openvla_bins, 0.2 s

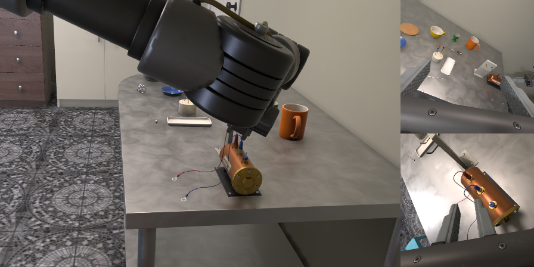R 83 -6 968, -13 40 90, 89 46 -8, 24. L -337 -416 1204, 87 39 29, 28 9 -96, 110. Camera 1298, 8 -92 -37

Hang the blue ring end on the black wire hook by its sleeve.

117 130 122 120 154 176 55 128 128 128 128 128 128 255
